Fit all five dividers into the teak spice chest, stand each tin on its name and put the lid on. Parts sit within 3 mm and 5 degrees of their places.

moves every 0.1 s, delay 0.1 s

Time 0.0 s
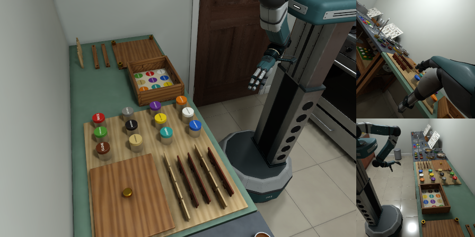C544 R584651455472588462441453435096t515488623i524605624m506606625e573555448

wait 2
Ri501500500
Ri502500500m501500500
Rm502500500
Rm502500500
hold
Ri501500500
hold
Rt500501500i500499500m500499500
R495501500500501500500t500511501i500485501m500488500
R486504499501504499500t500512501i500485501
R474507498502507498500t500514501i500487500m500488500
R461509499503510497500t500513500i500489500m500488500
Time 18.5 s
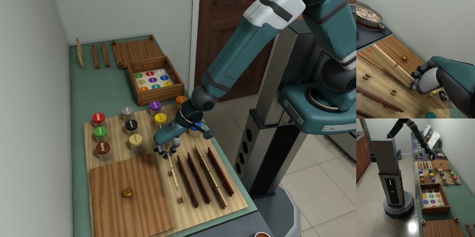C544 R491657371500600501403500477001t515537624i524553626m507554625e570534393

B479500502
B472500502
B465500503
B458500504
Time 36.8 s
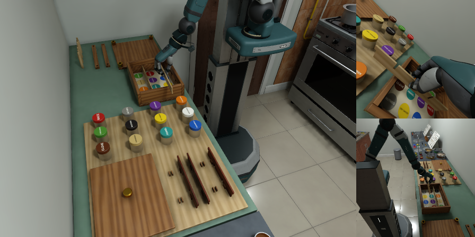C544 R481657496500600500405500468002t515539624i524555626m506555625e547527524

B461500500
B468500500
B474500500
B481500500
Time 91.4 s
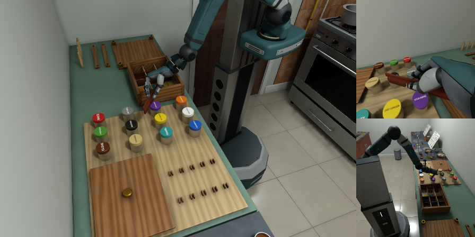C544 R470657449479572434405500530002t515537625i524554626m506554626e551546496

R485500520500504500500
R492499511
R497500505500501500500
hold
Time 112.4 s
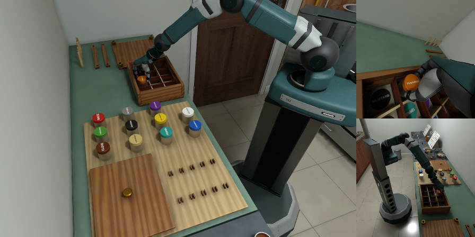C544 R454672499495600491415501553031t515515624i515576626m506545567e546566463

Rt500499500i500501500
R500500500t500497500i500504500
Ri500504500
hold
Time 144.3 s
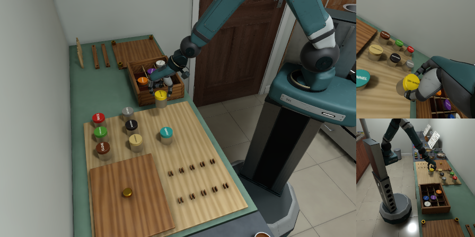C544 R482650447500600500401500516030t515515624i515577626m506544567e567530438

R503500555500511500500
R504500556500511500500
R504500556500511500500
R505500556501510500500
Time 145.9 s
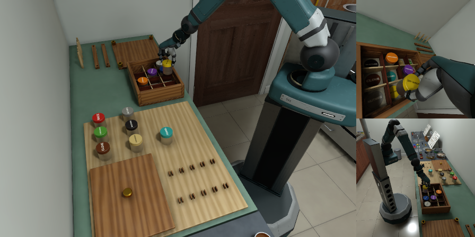C544 R486653510500600500416500554030t515515624i515577626m506544567e565540463

R500506501
R501514501
R500524501
R500530500
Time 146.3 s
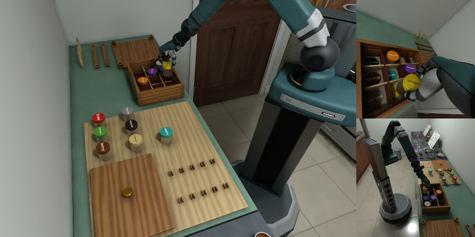C544 R486660510500600500416500554030t515515624i515577626m506544567e563543465

R500530500
R501527500
R501520500
R500513500t501504500i500496500
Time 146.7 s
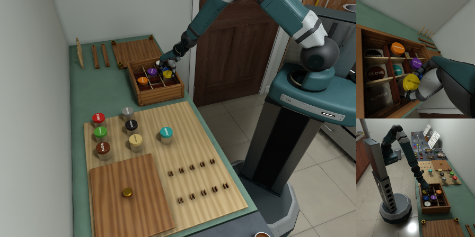C544 R486672510500600500416500554030t515515624i515577626m506544567e558550468

R500506500t500501500i500499500
Rt500499500i500501500
Rt500497500i500503500
Rt500497500i500503500
hold
R500500500t500499500i500502500m500500503
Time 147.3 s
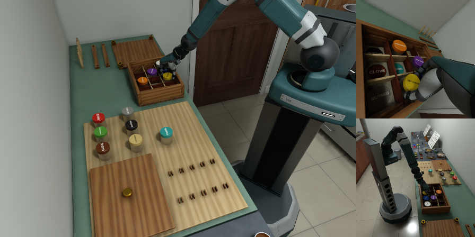C544 R486673510500600500416500554035t515512624i515580626m506544567e558551468

Rt500501500m500500505
Rm500500506
hold
hold
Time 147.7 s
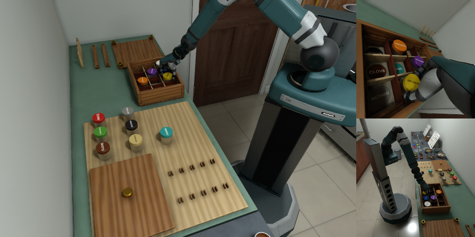C544 R486673510500600500416500554035t515513624i515581626m506543573e558551468

R500491500m500500501
R500481498t500496500i500504500m500500501
R501474489500498500500
R501473477500496500500
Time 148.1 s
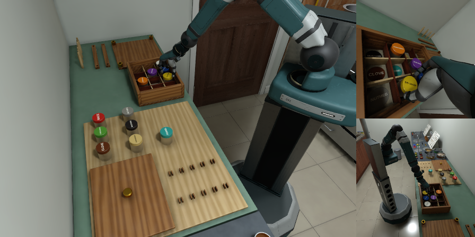C544 R486666508500600500415500553038t515510625i515584626m506543574e560546466

R501482462500494500500
R501494452500492500500
R500500447500491500500
R500501446499491500500
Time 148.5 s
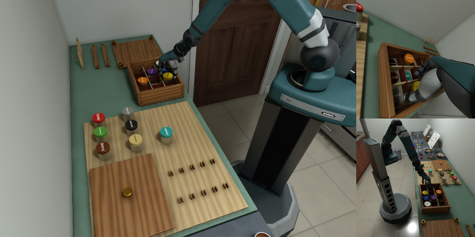C544 R487662492500600501410499545040t515509624i515585626m506543574e563540459

R500500446499491500500
R500500446500490500500
R499500446500489500500
R500500445499489499500
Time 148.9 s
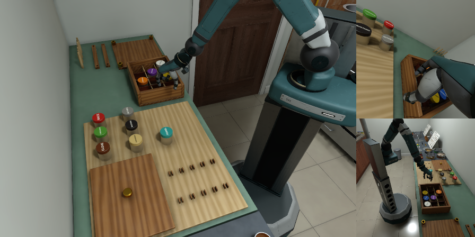C544 R487662466499600501404499529040t515509624i515585626m506543574e562536447

R500500445499489499500
R500500445499489500500
R500500445499489500500
R501501444499489500500
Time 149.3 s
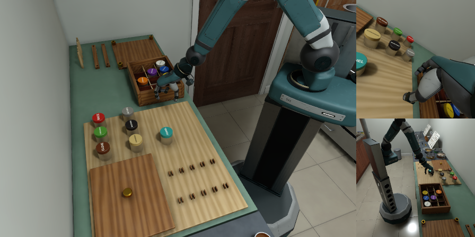C544 R488662443500600500401500512040t515509624i515585626m506544574e562534437

R500500444500488500500
R500500445500488500500
R501500447499489500500
R501502452499491500500
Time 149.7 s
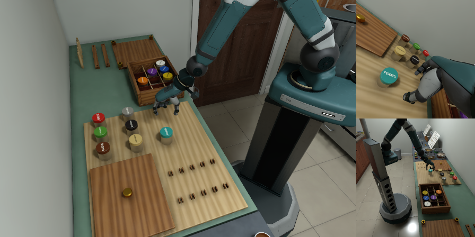C544 R488662420500600501400500495040t515509624i515585626m506544574e562534427

R500507467499494500500
R500512482500497500500
R500509492500498500500
hold
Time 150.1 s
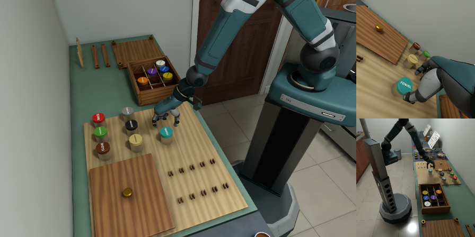C544 R488665411500600500401500488040t515509624i515585626m506544574e560536423

hold
hold
R501509500
R501517500t500503500i500497500
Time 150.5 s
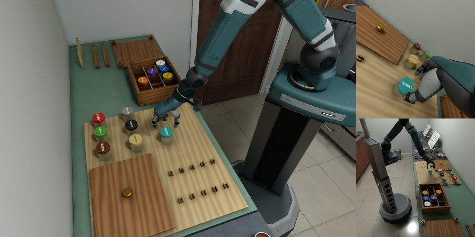C544 R488667411500600500401500488040t515509624i515585626m506543574e559537423

R500518500
R500516500
R500510500t500502500
Rt500505500i500496500m500500497
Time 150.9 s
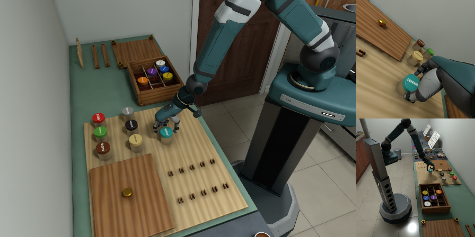C544 R488674411500600500401500488036t515512624i515582626m506543574e554542422

Rt500501500i500498500m500500499
Rt501504500i501495500m500500498
Rt500504500i500494500m500500502
Rt500504500
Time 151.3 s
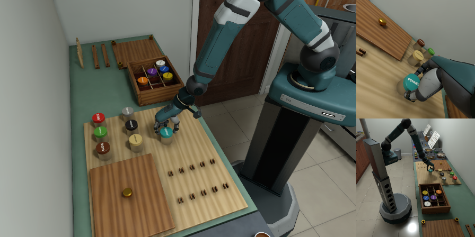C544 R488674411500600500401500488030t515515625i515578626m506543573e554542422

Rt500501499i500497499
Rt501505499i501495499m500500498
Rm500500497
R500498500t500506500i500495500m500500497
R500491500m500500497
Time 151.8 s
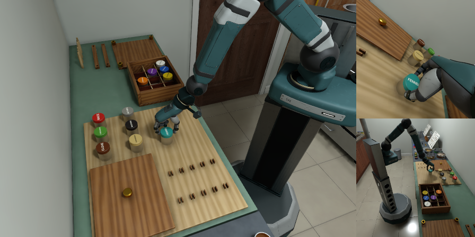C544 R488674411500600500401500488030t515515624i516577625m506544572e555542422

R500481500i500494499m500500497
R501468500m500500497
R501459501500501500500
R499457509500503500500m500501498
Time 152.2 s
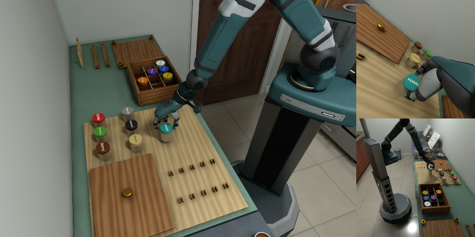C544 R488663411500600500401500488030t515515625i515576625m506544568e563533423

R496462520500505500500
R493477534500507500500
R491492545500510499500
R491499550500511499500
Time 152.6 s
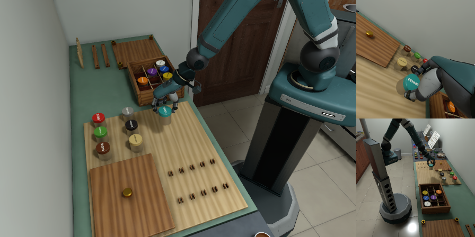C544 R486650422499600500400499497030t515515625i515576625m506545567e569528429

R491500552500510500500
R491500552501510500500
R491500553501510500500
R491500553500510500500
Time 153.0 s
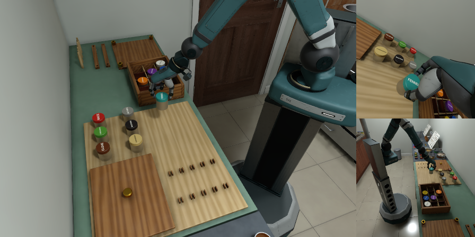C544 R482650443500600500401500513030t515515625i515576625m506545567e567530437

R491500553500510501500
R492500552501509501500
R492499552501509500500
R492500552500509500500
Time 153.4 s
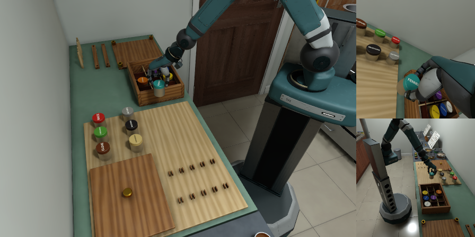C544 R478650466500600500404500528030t515515625i515576625m506545567e564534446

R491500552500509500500
R492500552501508500500
R492499552501507501500
R492499549501507501500
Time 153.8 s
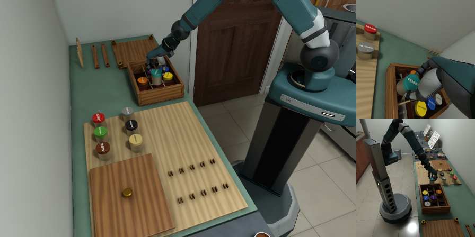C544 R473650488500600500408500540030t515515625i515576625m506545567e561540455

R493501544500506500500
R496507530500504500500
R499511515
R501508506501501501500
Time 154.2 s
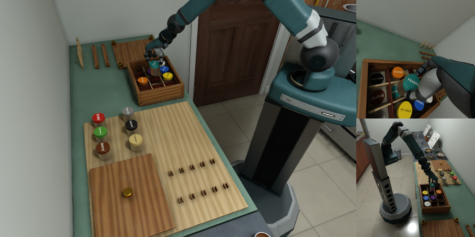C544 R471652503500600499412501547030t515515625i515576625m506545567e559545461

hold
hold
hold
R499506499
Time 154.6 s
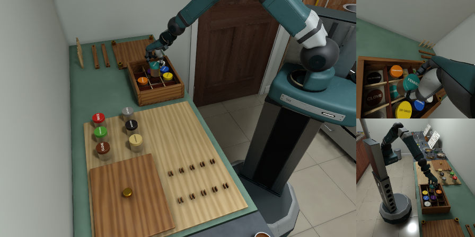C544 R471654504500600500412500547030t515515625i515576625m506545567e558546462

R499514499
R499524499
R499530499500500500500
R500530500
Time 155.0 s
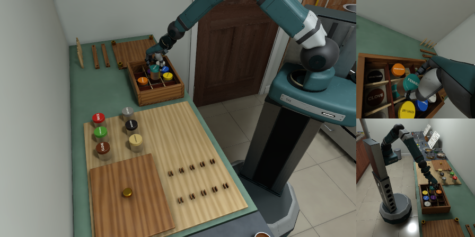C544 R470662504500600500412500547030t515515625i515576625m506545567e555551463

R500527500
R501520500
R500512500t500504500i501496500
R500506500t500501500i500499500
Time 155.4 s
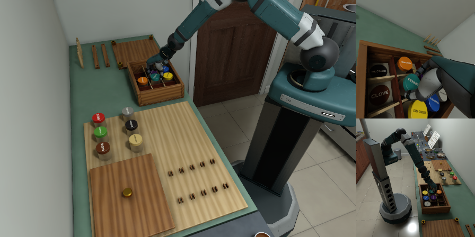C544 R470672504500600500412500547030t515515625i515576625m506545567e552557465

Rt500499500i500501500
Rt500497500i500503500
hold
hold
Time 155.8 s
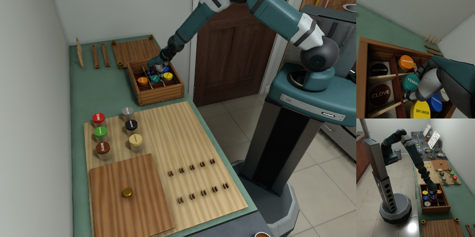C544 R470673504500600500412500547034t515513625i515579625m506545567e552557465

Ri500501500m500500501
Rt500501500m500499504
Ri500501500m500499505
Rm500499505
Rm500500504
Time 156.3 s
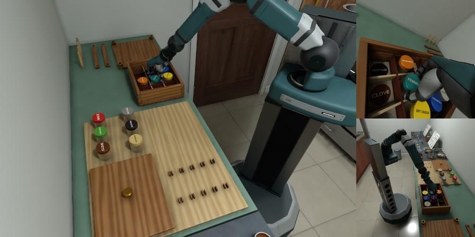C544 R470673504500600500412500547034t515513625i515580625m506544571e552557465

R500498500
R500492500
R500483499t500495500i500505500
R498474493500498499500
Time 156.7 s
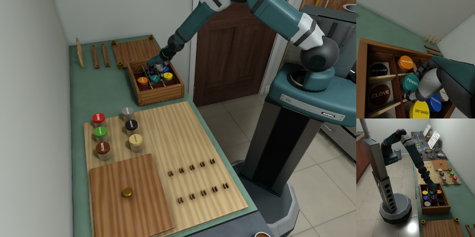C544 R470671504500600500412500547034t515513625i515581625m506544574e553555464

R495470485500497499500
R488480472500494499500
R483492460500491498500
R481499455500490497500
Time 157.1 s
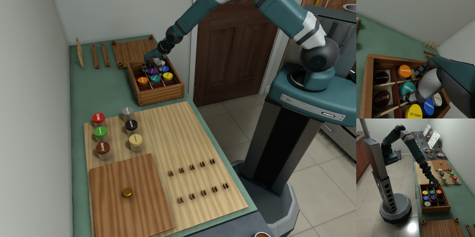C544 R468661497500600500409500542041t515508625i515585625m506544574e554550460

R480500455500490498500
R480500454500490498500
R480500453500490498500
R481501452500490498500
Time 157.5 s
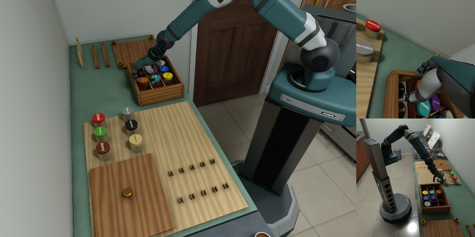C544 R458661476505600501404504526041t515508625i515585625m506544574e549551450

R481500453500491498500
R481499453500491498500
R481500453500490498500
R482501455501491499500
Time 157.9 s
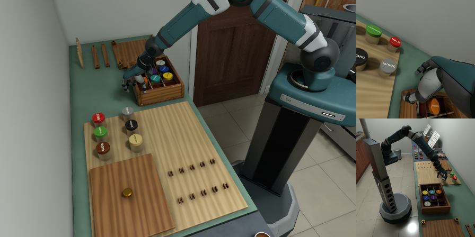C544 R450661455508600502401508512041t515508625i515585625m506544574e545555441

R484503461500492499500
R489507474500495499500
R495511487
R498508495
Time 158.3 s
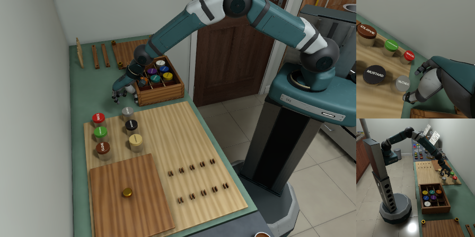C544 R445663442510599504400510502041t515508625i515585625m506544574e542560436

hold
hold
hold
R501509500
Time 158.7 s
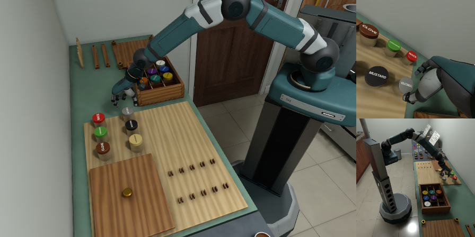C544 R444665441509600504400509502041t515508625i515585625m506544574e541561436

R501519500t501504500i500496500
R500522500m500500499
R500520500m500500501
R501511500t500503500i500497500m500500499
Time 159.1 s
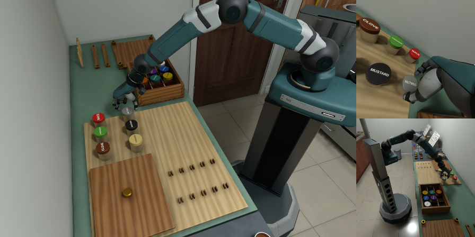C544 R444672441509599504400509502036t516511625i515582625m506544574e539566436

Rt500501500i500499500m500500501
R500500500t500502500i500496500m500500499
Rt500504500i500495500m500500501
Ri500495500
Rt500499500i500499500
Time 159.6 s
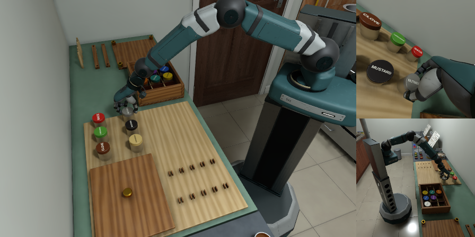C544 R445674441509600504400509502032t515514625i515578626m506544575e539566436

Rt500503499i500496499m500500499
R500498500t500505499i500495499m500500497
R500491500t500506499
R500482500t500506500i501495500m500500497
R501469500m500500497
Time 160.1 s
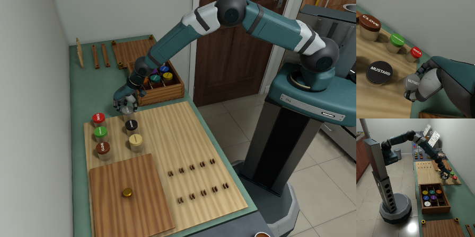C544 R444670441509600504400509502031t515515624i515577625m506544571e540564436

R502460501m500500497
R505456506m500500497
R512461513500502500500
R521476524500505500500
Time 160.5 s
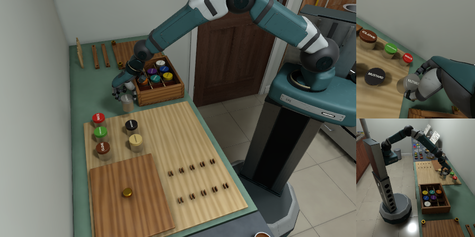C544 R447653444509600504400508503030t515515625i516577626m506544568e547552437

R529491533500506499500
R533498538500507499500
R533500539500508500500i500494499m500500499
R533500538500508500500
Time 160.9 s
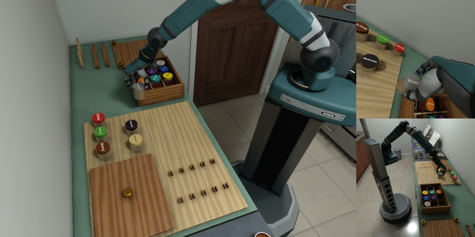C544 R461651459509600503401508514030t515515625i516577625m506544567e554543443

R533500539500508499500
R534500540500508499500
R534499539500508499500
R533499539500509500500
